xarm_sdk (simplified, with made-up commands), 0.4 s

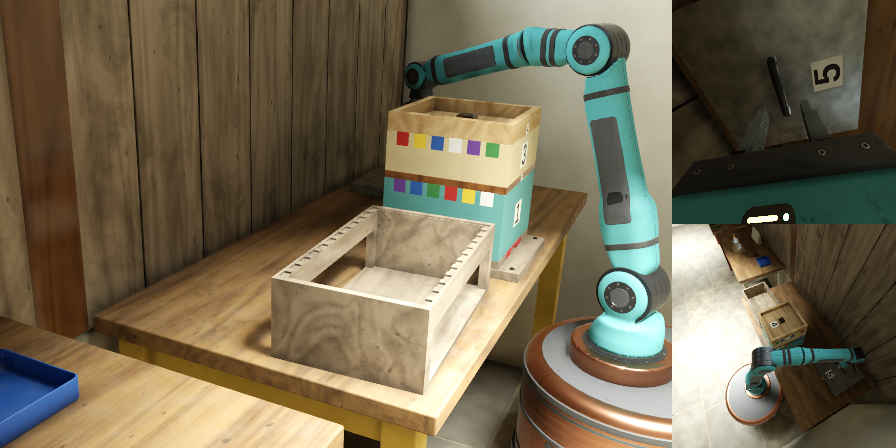R 600 -474 122, 0 0 -100, -92 38 0, 45. Camera 674 1708 609, 7 -94 -32, -100 -9 3
arm.set_servo_cartesian([600.1, -473.9, 121.7, -180.0, 0.2, -112.6])
arm.set_gripper_position(347)

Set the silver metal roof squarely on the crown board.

arm.set_servo_cartesian([601.7, -484.6, 109.5, -180.1, 0.2, -110.9])
